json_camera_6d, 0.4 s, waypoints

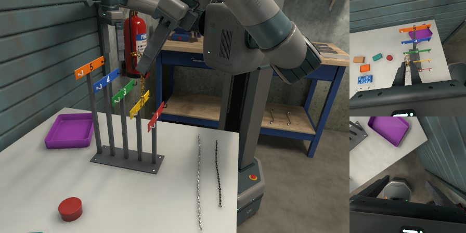R -250 -257 1025, -3 88 48, -58 -41 71, 128. L -71 -118 581, -51 70 49, 22 -45 87, 16. Camera 1303, 3 -88 -48
{"right": {"position": [-0.250, -0.257, 1.025], "rotation": [-0.817, 0.254, -0.517, -0.576, -0.408, 0.709], "gripper": 0.128}, "left": {"position": [-0.071, -0.118, 0.581], "rotation": [-0.832, -0.551, -0.072, 0.221, -0.448, 0.866], "gripper": 0.016}}

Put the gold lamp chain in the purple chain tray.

{"right": {"position": [-0.256, -0.281, 1.069], "rotation": [-0.817, 0.255, -0.518, -0.576, -0.406, 0.709], "gripper": 0.128}, "left": {"position": [-0.068, -0.194, 0.633], "rotation": [-0.861, -0.502, -0.083, 0.157, -0.418, 0.895], "gripper": 0.013}}
